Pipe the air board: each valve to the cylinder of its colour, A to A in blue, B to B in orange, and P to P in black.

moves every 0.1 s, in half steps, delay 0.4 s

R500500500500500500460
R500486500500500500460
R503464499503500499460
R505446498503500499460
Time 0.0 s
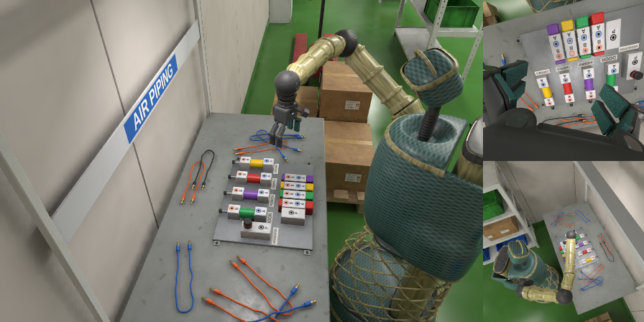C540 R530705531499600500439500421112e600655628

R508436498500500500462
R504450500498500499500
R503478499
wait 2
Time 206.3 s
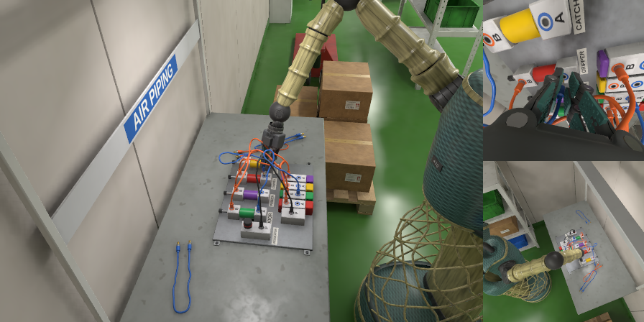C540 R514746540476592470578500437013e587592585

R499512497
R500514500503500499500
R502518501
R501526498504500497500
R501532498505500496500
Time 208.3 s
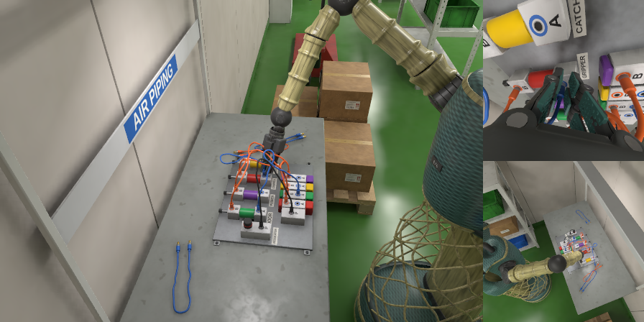C540 R514752540474591468578500437013e585598589

R508480511500498500500
R516458525502496496480
R518448548506490489500e534456495
R513452570511486483500e527458483
R494472592517484480500
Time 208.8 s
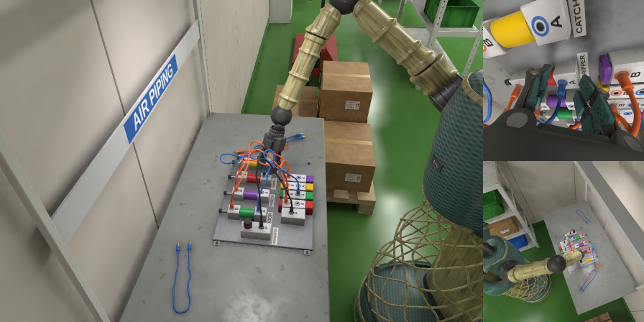C540 R515749542474591468578500438050e587596590

R476488605524484476500
R448494595532484474500
R425492573538484475500
R416496551545486474500
R424504541551486477500
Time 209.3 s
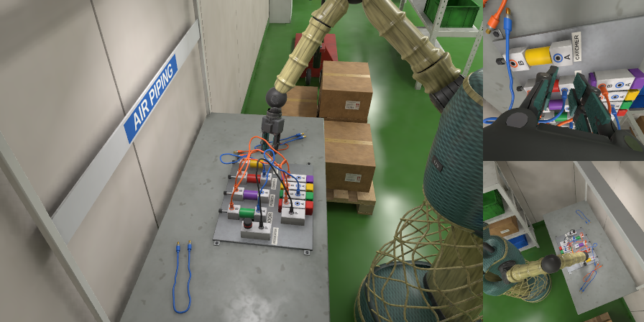C540 R516740560489596475584496446030e593588588

R446522542553486481500
R468536544554488483500
R483542532549488488500
R492542516542490493500
R497544505530492495500
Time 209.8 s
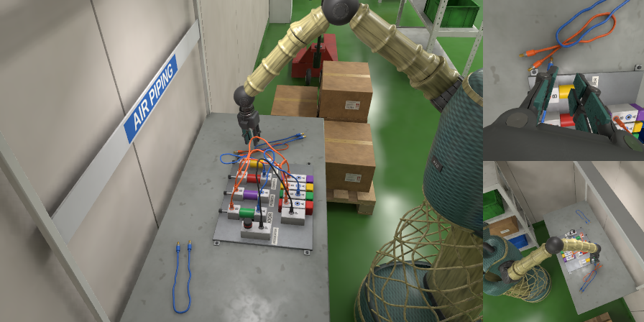C540 R497740579515597519590494457030e571599552

R498542499520494497500
R499526497
R501508498504500500500
R501500498
hold
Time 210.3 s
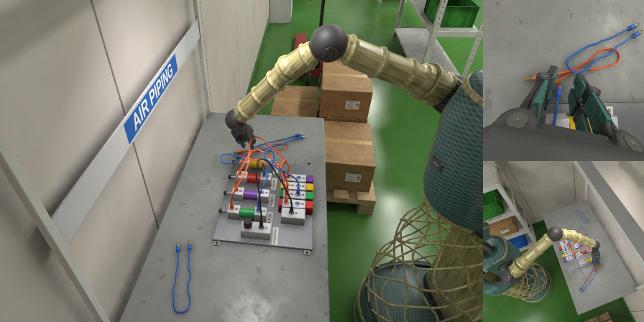C540 R494751584520585549593500463030e562614529

R501502498
R500518496
R501532494497500501500
R499532493
R498522495
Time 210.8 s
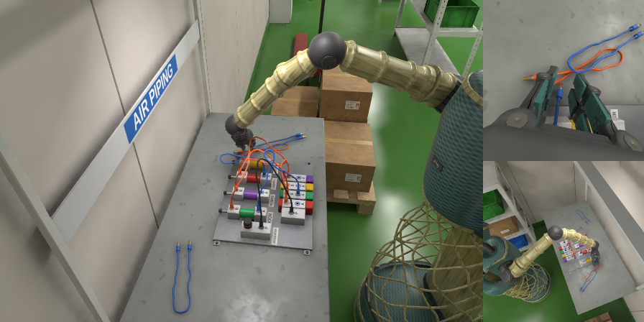C540 R494753583520583552593501463030e560618525

R500512496
R502504496500500500470
hold
hold
R500500500
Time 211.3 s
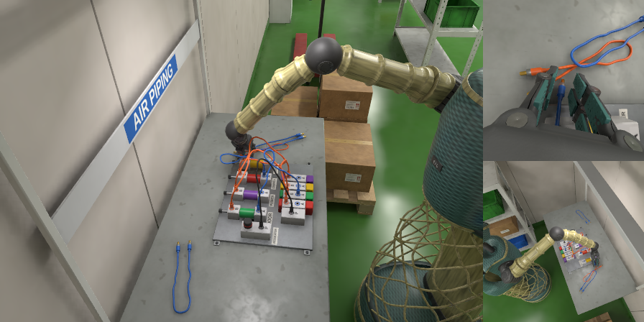C540 R494760582520584551593500463030e558623525

R500496500
R503474499497502496500
R506446497491506491500
R517428493484514483500
R531420489478520477500
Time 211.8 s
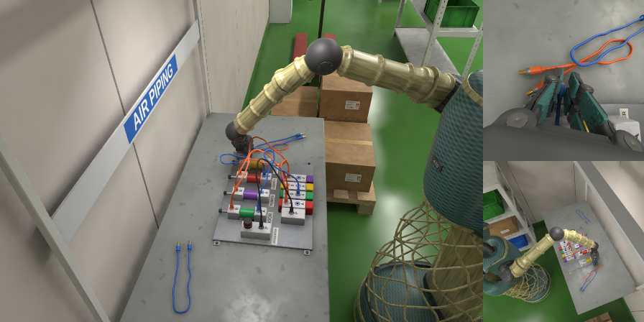C540 R494760582520584550593500463013e558623525

R546414481472526476500
R561408471469532477500
R572406461473534488500e547420552
R576408450479534498500
R576414438483530507500
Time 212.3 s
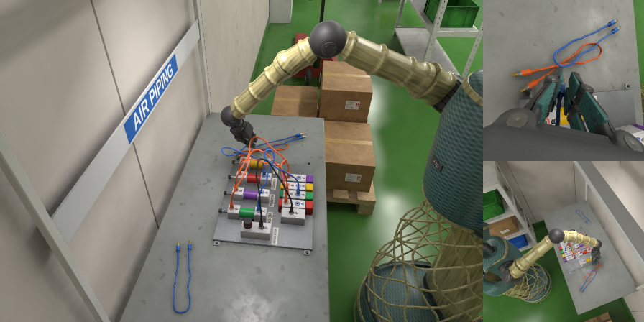C540 R499743580536586536587483454013e562613535

R572424427487526511500
R569436417491522513500
R564446405493518512500
R561456394496514512500e572430454
R558468390496512512500e565442446
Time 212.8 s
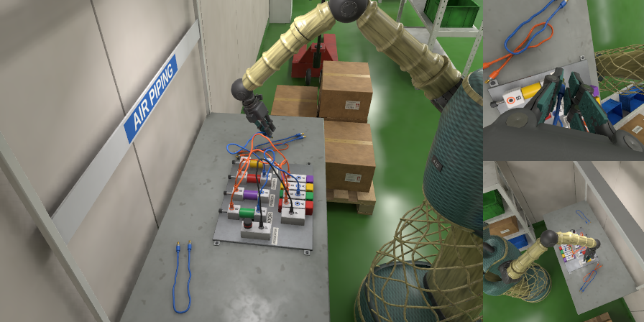C540 R518720567544590505571469436013e577589546

R554484386497512514500
R550500384496514516500
R547520387495518522500
R542538391494522528500
R536554397493524535500
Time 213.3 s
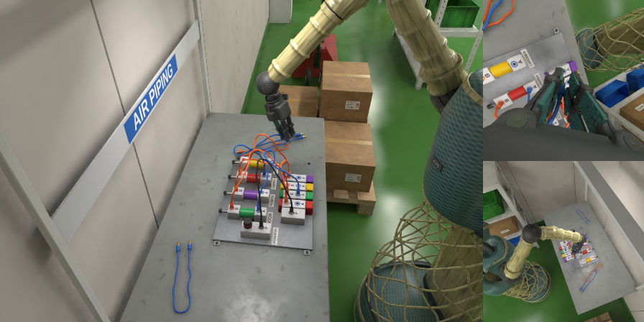C540 R536708536530595495564476427013e601565533

R529568407494526542500
R521576425493526544500
R512580443494524542500
R503582461494522537500
R497582476494518533500
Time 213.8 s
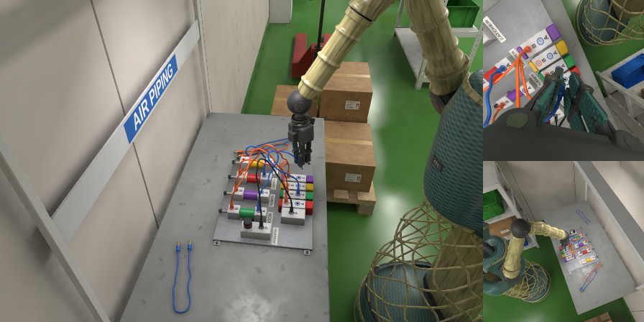C540 R546720507500599488552490415013e609561522

R494572486495512522500
R491558491497506514500e435558533
R494534494
R499512497
R503502499
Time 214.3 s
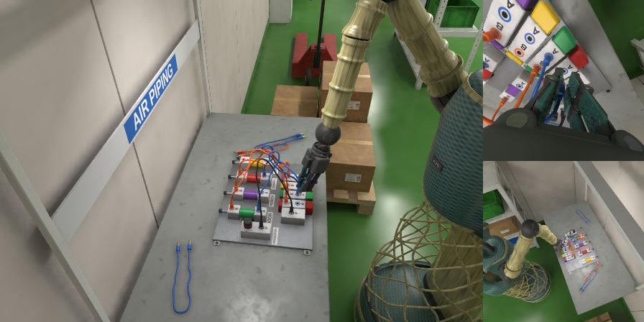C540 R547742497467593486538500407013e592573528

hold
hold
hold
R501504498
R501508498
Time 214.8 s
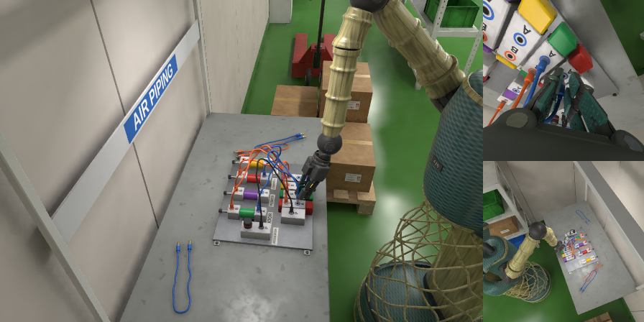C540 R546746496464592486537500407013e587578530

R500510500
R500512500
R500516500501500498500
R500518500
R500526500502500496500
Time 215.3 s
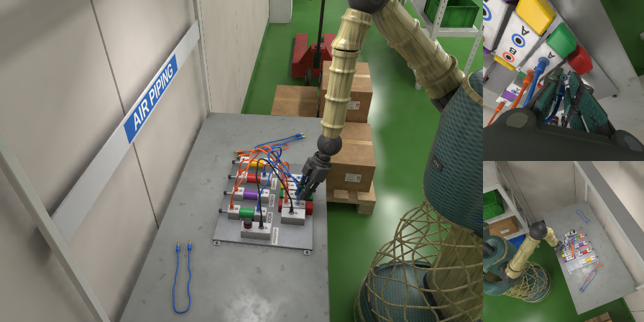C540 R546747496464592486537500407013e586578530

R500536500503500495500
R500534500502500492500
R498540499504500488500
hold
R500528500
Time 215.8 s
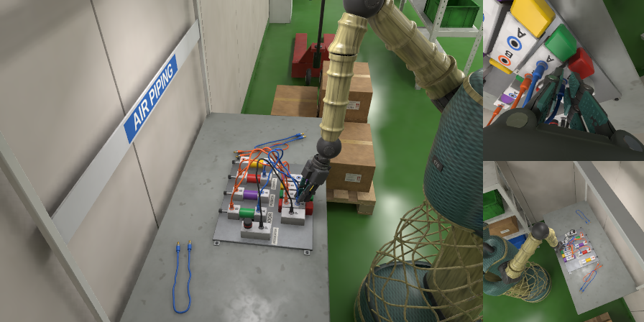C540 R546750496464592486537501407013e583582531

R502516501502500496500
R502502501500500500500
R502496501499500502500
R503492499498500504500
hold
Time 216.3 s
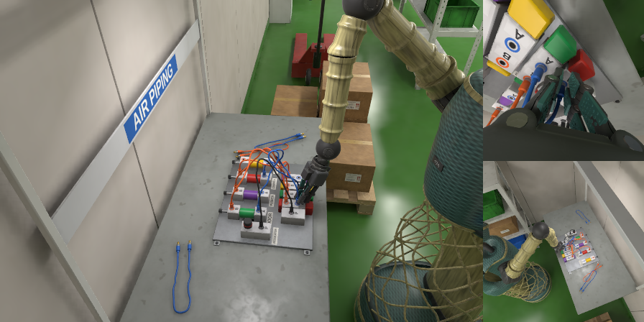C540 R546752496465593487537501407013e582583530

hold
R503492499500500504524
hold
hold
R502496501
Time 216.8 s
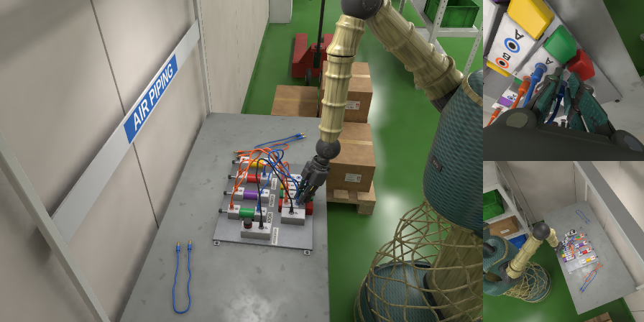C540 R546752496465593486537500407013e583583531

R501496503
R511476506500498500500
R522450509499492502493
R525428518497482505500
R519418528496470507500
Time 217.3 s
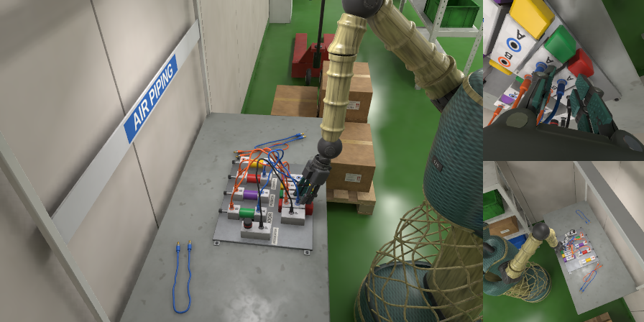C540 R546751497464592486537500407037e583582532

R508420545497460510500
R497424557501452512500
R487436568503448515500
R477448574506446519500
R466464577512446520500
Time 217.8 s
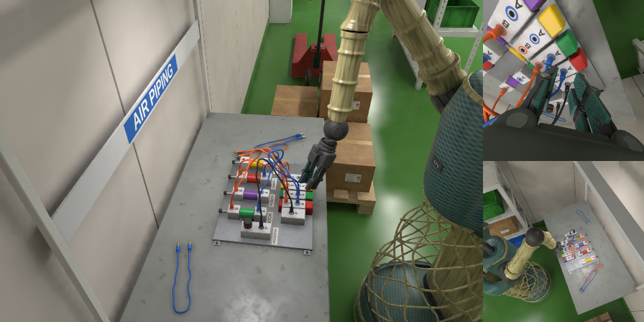C540 R551734502463590478552501415030e595570543

R459476578516448522500
R452486574519450524500
R448494572523452526500
R445500570526454527500
R441506568529456527500
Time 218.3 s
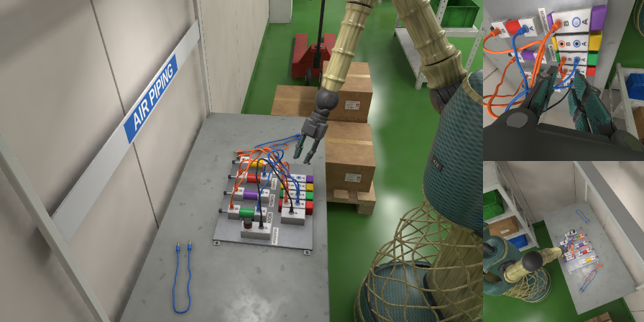C540 R546719522463586465586518452030e613566579

R438512567531458528500
R438516567532460528500
R439518565534462529500
R437520564536464530500
R437524564537466529500e451506451
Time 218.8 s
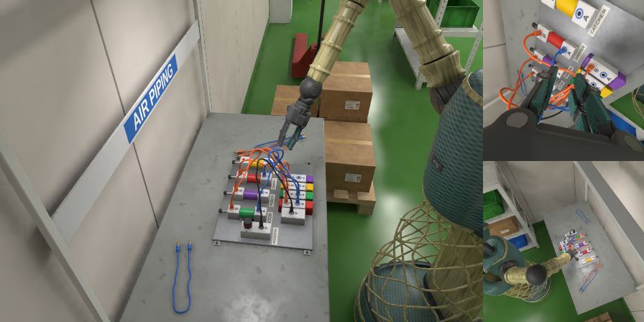C540 R529719545457584468588547506030e616574598

R434528565539466530500
R433532566539468530500
R433536566540470530500
R435540567540472530500
R435546567540472530500e401556391
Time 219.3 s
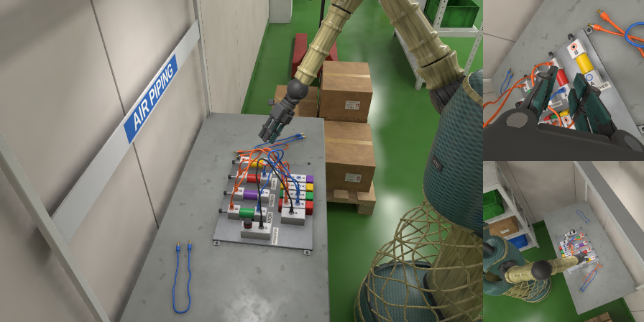C540 R513725562445581478566558548030e608577593

R439552565542474531500e400576397
R446556560544474532500e402590403
R458554546544474532500
R468550531544476532500
R481546519540480530500
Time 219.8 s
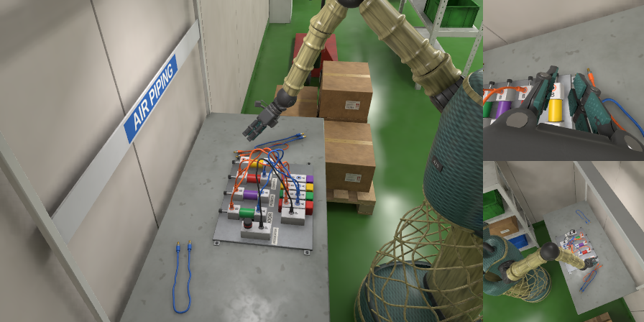C540 R494738583428568489527542586030e581590565

R490542510535484528500e449590450
R494540506527488521500
R497538501519492515500
R499524497510496507500
R501506498
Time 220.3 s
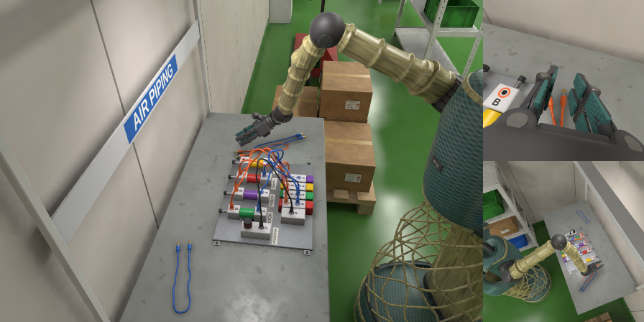C540 R486750591415552494500512599030e564611549

hold
hold
hold
hold
R499518502499500502489
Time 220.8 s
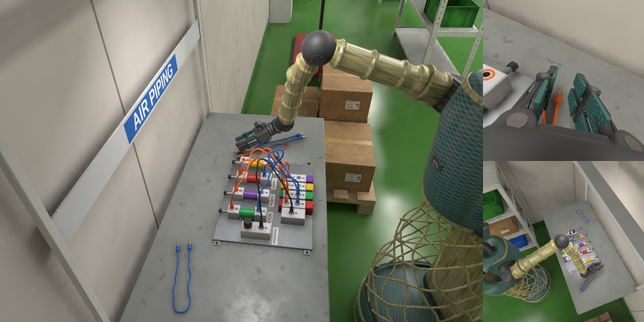C540 R485756592411545495494500600030e558624544

R499534502
R499538502e490532510
R499526502e494522511
R502514501e496512503
R501506498500500500481e497508501
